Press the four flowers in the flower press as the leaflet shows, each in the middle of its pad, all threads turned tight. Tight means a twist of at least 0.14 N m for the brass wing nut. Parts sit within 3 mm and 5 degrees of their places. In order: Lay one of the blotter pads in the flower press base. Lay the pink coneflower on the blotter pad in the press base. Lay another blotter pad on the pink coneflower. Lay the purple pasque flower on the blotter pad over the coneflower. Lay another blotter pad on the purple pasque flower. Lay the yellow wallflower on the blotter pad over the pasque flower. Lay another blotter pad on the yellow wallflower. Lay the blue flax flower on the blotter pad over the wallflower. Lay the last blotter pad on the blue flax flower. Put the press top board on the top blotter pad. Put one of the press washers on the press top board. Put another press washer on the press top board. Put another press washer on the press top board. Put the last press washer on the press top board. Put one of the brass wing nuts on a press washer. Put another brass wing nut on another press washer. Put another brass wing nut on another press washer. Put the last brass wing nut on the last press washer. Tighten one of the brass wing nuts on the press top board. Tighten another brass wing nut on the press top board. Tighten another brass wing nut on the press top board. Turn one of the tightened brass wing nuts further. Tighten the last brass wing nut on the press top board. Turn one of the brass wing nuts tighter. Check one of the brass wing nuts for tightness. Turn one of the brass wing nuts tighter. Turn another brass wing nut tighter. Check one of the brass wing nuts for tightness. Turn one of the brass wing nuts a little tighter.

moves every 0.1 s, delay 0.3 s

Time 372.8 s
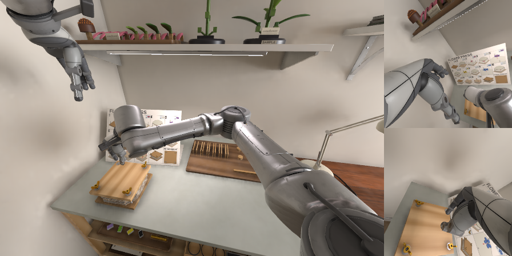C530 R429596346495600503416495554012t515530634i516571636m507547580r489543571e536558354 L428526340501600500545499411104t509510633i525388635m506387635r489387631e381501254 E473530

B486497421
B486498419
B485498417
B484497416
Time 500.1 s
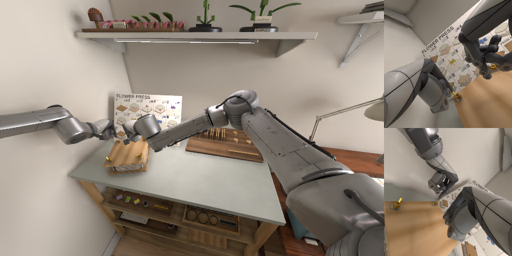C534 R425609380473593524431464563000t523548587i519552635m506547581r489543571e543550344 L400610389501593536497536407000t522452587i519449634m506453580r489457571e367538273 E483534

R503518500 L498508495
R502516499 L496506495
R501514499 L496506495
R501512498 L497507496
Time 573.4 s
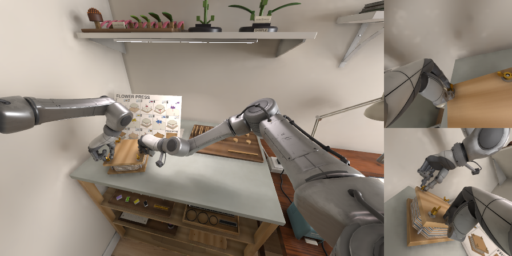C534 R438621371449582527427442537000t522548587i518553635m506547580r489543571e561557345 L404617357500600500593500536003t516463634i517435635m507453580r489456571e392534296 E483534

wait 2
Ri501497499
Ri501496499 L500500500
Li500502499
hold
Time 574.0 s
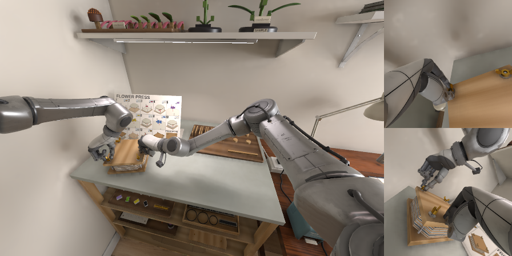C534 R438621371449582527427442537000t522548587i518553635m506547580r489543571e561558345 L404617357500600500594500534003t516463634i517435636m507453580r489456571e392534296 E483534

L500500499
Ri500496499
L500500499500508500500
L500500500500521500500
L500499499500530500500
L500499499500534500500
Ri501495498 L500499500500534500500
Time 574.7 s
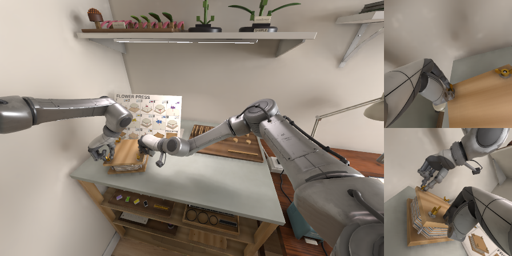C534 R438621371449582527427442537000t522548587i518552635m506547580r489543571e561558345 L404617357500600500595500530003t516463634i517436635m507453580r489456571e391533295 E483534

L500499500500534500500
Ri501494498 L500499500501530500500t500499500i500504499
L500499500501524500500
L500499500500515499500i500505499
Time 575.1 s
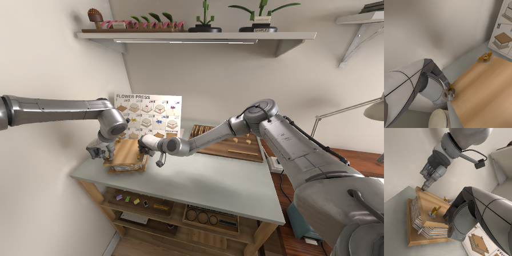C534 R438621371449581527427442537000t522548587i518553635m506547580r489543571e561558345 L404617357500600500599500484004t516464634i517434636m507453580r489456571e385528289 E483534

L500500500500507499500t500498500i501506498
Li501508498
L500500500500501500500i501509498
Li501510498
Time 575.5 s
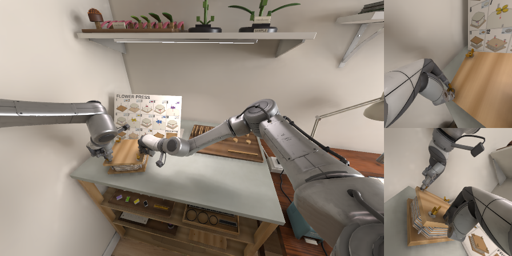C534 R438621371449582527427442537000t522548587i518552635m506547580r489543571e561558345 L404617357500600500588500452006t516464634i516432636m507453580r489456571e379526284 E483534

L499500500500496500500
Ri501494498 L499500500500487500500t500498500i502511497
L500500500500480500500i502511496
L501500500500478500500i502510496
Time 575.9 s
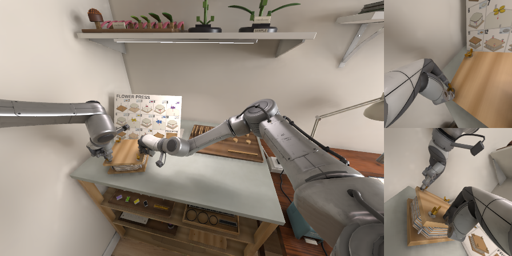C534 R438621371449582527427442537000t522548587i518552635m506547580r489543571e561558345 L404617357500600500587500451005t516464635i516432637m507453580r489456571e379526283 E483534

L501500499500477500500t501496499
L501499499500476500500
R501500499 L502496500500481500500
R501491499 L502492500i501506499
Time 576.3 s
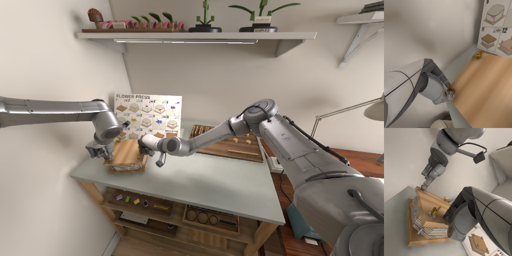C534 R438621371449582527427442537000t522548587i519552634m506547580r489543571e561558345 L403617357500600500597500475004t516465635i517437635m507453580r489456571e383528287 E483534

R500483499e498484501 L501487499500498500500t501496498i500505499
R500476498i500498499 L501483498t500498499
R501475498i500501501 L502483498t500501500i500503499
R501479499 L501488499t499503501i499497501
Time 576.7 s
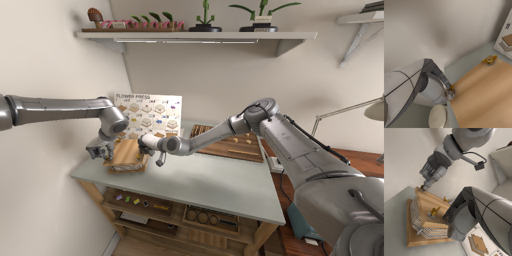C534 R438619371449582526427443537000t522548587i519549634m506547580r489543571e562556345 L404616357500600500600500500001t516462635i518438634m507453580r489456571e387530290 E483534

R501486499i500502501 L500493500i499494502
R500493499i499503501 L500497499i499494502
hold
hold
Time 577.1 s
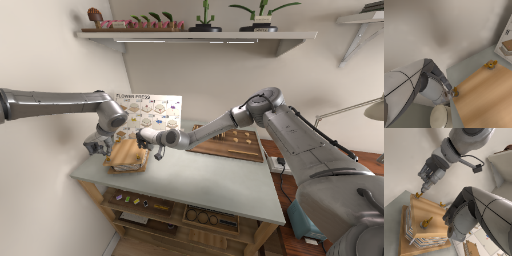C534 R438610371449582526427443537000t522547587i519548633m506547580r489543571e562548345 L404610357500600500600500500000t517461634i518442634m507453580r489456571e386526289 E483534

Li500499500
hold
hold
L500499499502500500500
L500499498504499500500
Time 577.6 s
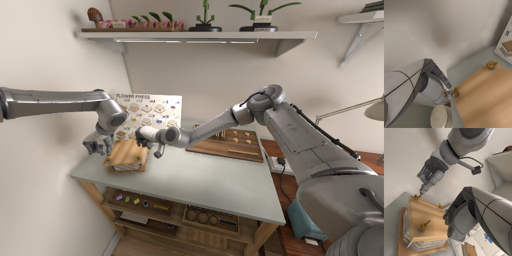C534 R438609371449582526427443537000t522548587i519551634m506547580r489543571e562546345 L404609357500600500600500500002t516463634i517436636m507453580r489456571e386526289 E483534

L500499497508499500500
L500500496511500500500
R499499498 L500500496513500500500e493496493
L500500496513499500500
L500500496512499500500
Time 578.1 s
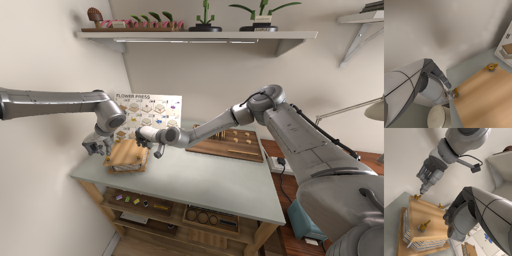C534 R438609371449582526427443537000t522548587i519551634m506547580r489543571e562546344 L404609357500600506600500501002t516463634i517436636m507453580r489456571e385525287 E483534

L499500497510499500500
L500499498506499500500
R500498499 L501499498503500501500
L501499499502500501500
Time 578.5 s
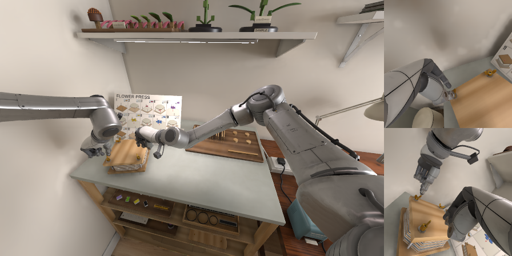C534 R438609371449582526427443537000t522548587i519551634m506547580r489543571e562547345 L403610356500597524600500501002t516463634i517436636m507453580r489456571e381524284 E483534

hold
hold
hold
hold
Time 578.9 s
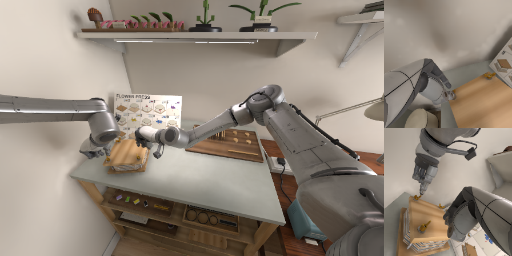C534 R438609371449582526427443537000t522548587i519551634m506547580r489543571e562546345 L403610356499595531600500502002t516463634i517436636m507453580r489456571e380523283 E483534

hold
hold
L501499498
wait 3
R501506498 L501503499500498499500
R501513498 L502507499500497499500
R501517499e498517501 L502510499
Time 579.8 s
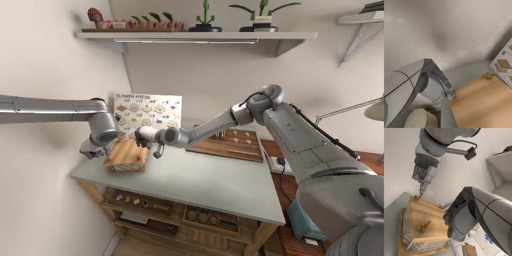C534 R438609371449582526427443537000t522548587i519551634m506547580r489543571e562546345 L403610356499595531600500502002t516463634i517436636m507453580r489456571e380523283 E483534

R501515500e498516501 L501510499
R501513499e498515501 L501509499
R501512498e499515500 L501507499e502505504
R501510498e499515500 L501506499
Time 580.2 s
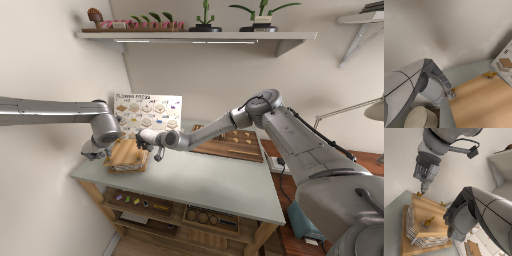C534 R438613370449582526427443537000t522548587i519551634m506547580r489543571e561550345 L404612356499595531600499505002t516463634i517436636m507453580r489456571e381525284 E483534

R500509499e497511500 L500504499
R500506499e497508500 L500502499500506500500
R500504499i500498499e498508500 L499500499500511500500
R500505499 L499499498500514500500
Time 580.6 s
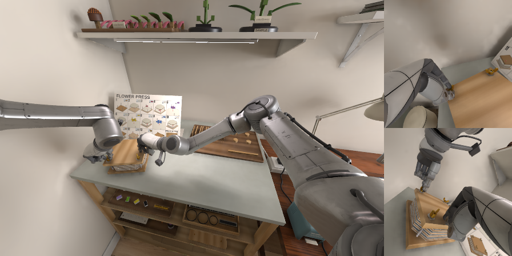C534 R438619370449582526427443537000t522548587i519551634m506547580r489543571e561555345 L404616356499595531600499505002t516463634i517436636m507453580r489456571e381527285 E483534

R500506499 L499499499500513500500
Ri500499500 L500499500500508500500
Ri500498500 L500500500
L500500500500501500500
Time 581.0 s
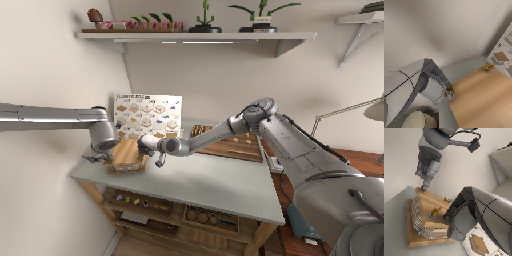C534 R438620371449582527427442537000t522548587i519552634m506547580r489543571e561557345 L404617356503595531600500491003t516463634i517436636m507453580r489456571e379526283 E483534

Ri500499499
Ri500498499
Ri500499500
Ri500502501 Li500501500
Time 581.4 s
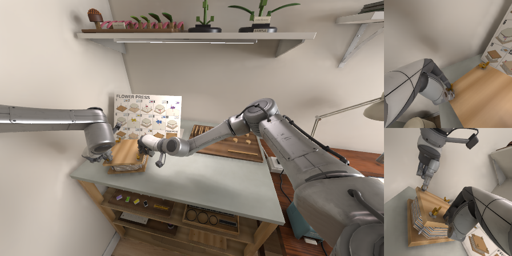C534 R438621371448581527428442537000t522548587i518552635m506547580r489543571e561557345 L403617357505595530599500484003t516464635i517435636m507453580r489456571e377526282 E483534

Ri500501500
Ri501497499 L499500500
Lt500499499i500501499
hold
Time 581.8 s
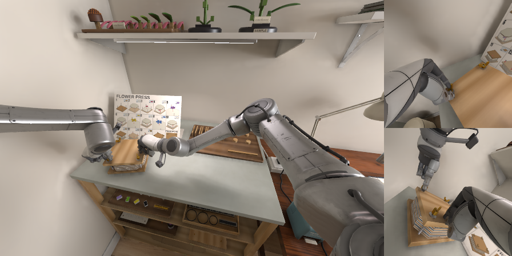C534 R438621371448581527428442537000t522548587i518553635m506547580r489543571e561557345 L403617357505595530599500484003t516464635i517435636m507453580r489456571e377526282 E483534

Ri500496498
Ri500496498 Lt500498500
Ri500497499 Lt500496499i500503499m500500499r500500499
Ri499500500 Lt501492498i501507498m500500496r500500497
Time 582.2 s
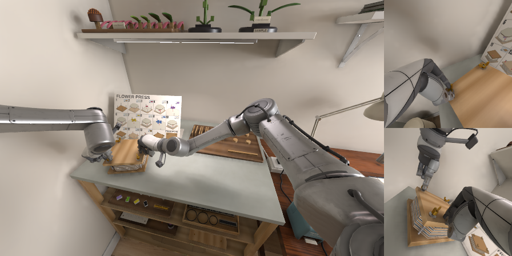C534 R438620371448581527428442537000t522548587i519553635m506547580r489543571e561557345 L403617357505595530599500484003t516464634i517436635m507453580r489456571e377526281 E483534

Ri501494498 L500499500500503500500t501494498i501506498
Ri501496498 L500500500500510500500t500495499i501505499r500500497
Ri501495498 L499500500500516500500t500495499i501504499m500500497r500500497
Ri501495498 L499499500500518500500t500496499m500500497r500500497
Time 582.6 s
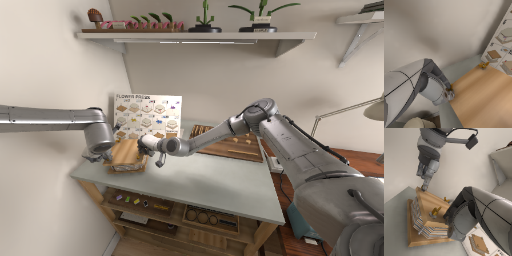C534 R438620371448581527428442537000t522548587i518554635m506547580r489543571e561557345 L403617357505595530599500483002t516463634i517437635m507452578r489456570e377526281 E483534

Ri501496498 L499499500500518500500t500494498i501505498m500500497r500500497
Ri502489496 L499500500501519500500t500494498m500500497r500499497
Ri501494498 L498500500501519499500t500493498i501508498m500500497
Ri502486494 L498500500500519499500t501490497i502511497m500500497r500499498
